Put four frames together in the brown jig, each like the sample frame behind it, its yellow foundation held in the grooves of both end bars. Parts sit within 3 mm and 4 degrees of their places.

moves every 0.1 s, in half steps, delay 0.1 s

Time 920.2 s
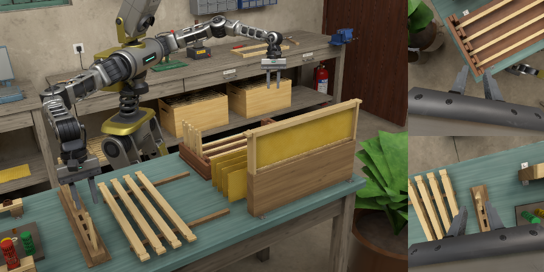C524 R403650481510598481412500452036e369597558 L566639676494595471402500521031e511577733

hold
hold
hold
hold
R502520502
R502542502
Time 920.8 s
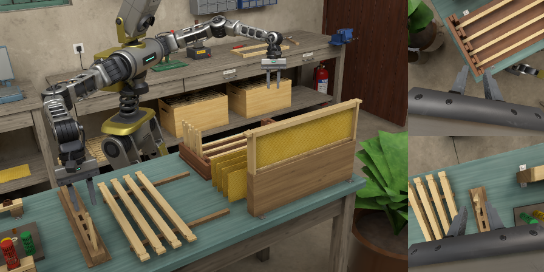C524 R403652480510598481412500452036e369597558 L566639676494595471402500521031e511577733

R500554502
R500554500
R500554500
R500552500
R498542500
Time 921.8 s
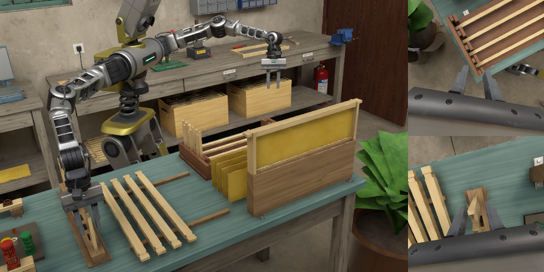C524 R402671480510598481412500452036e373597556 L566639676494595471402500521031e511577733

hold
R500498500500500500464
hold
R500500500
hold
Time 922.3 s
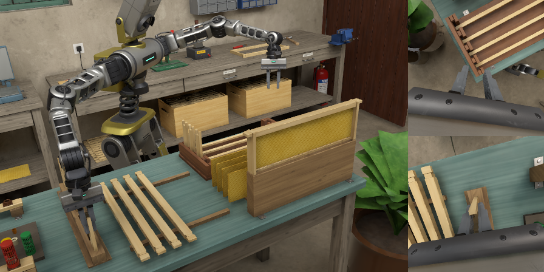C524 R402671480510598481412500452009e373597556 L566639676494595471402500521031e511577733

hold
hold
R500474500
R502450502
R511442515
R525448529
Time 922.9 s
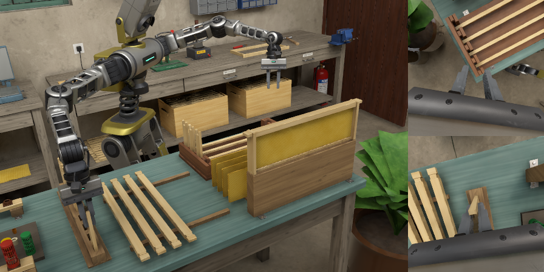C524 R403663482510598481412500452009e369597557 L566639676494595471402500521031e511577733

R545466552
R562484573
R570494584
R574496588
R574496588
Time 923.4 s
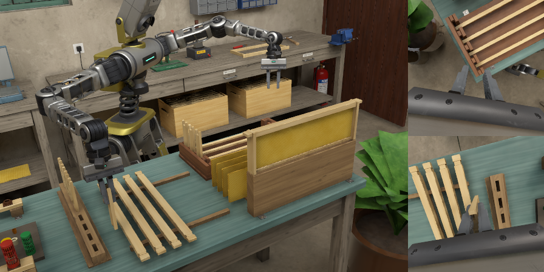C524 R420658500510597480412499452009e362599561 L566639676494595471402500521031e511577733

R572496588
R572496588
R572496586
R572494586
R570494588
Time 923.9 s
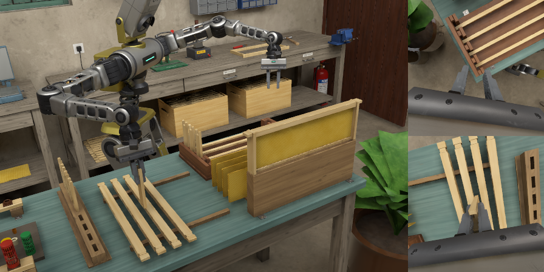C524 R439656524510598480412500452009e365597559 L566639676494595471402500521031e511577733

R570494588500502500500
R570492588
R570490588
R568492587
R566494587e575480484 Le500500500
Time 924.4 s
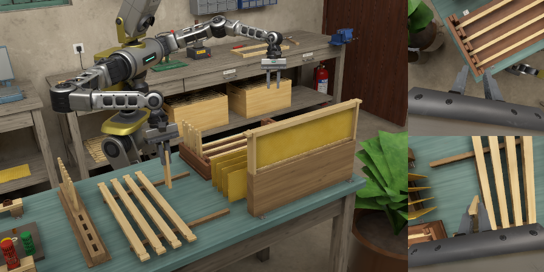C524 R458654548510597480412499453009e380594554 L566639676494595471402500521031e511577733

R566494589e581474488
R566492589
R566494591
R566492591
R564490589
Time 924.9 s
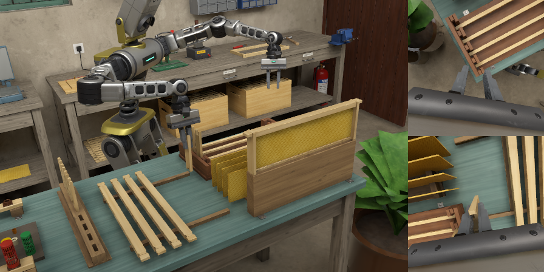C524 R476652572510597480412499453009e405589553 L566639676494595471402500521031e511577733

R562492589e597480521
R558498583
R541512556
R519526527
R506520506502500498500
